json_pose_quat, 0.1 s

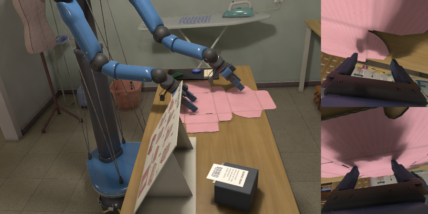R 617 13 21, 56 41 -71, -59 81 0, 94. L 718 293 33, 57 37 -74, -59 80 -6, 94. Base. Camera 1396 -1093 749, -59 65 -48, 77 63 -10
{"right": {"position": [0.617, 0.013, 0.021], "rotation": [0.359, -0.288, 0.880, 0.117], "gripper": 0.094}, "left": {"position": [0.718, 0.293, 0.033], "rotation": [0.351, -0.301, 0.882, 0.088], "gripper": 0.094}, "base": [0.000, 0.000, 0.000]}

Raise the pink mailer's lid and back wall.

{"right": {"position": [0.615, 0.013, 0.001], "rotation": [0.343, -0.290, 0.886, 0.112]}, "left": {"position": [0.724, 0.294, 0.029], "rotation": [0.349, -0.301, 0.883, 0.089]}}
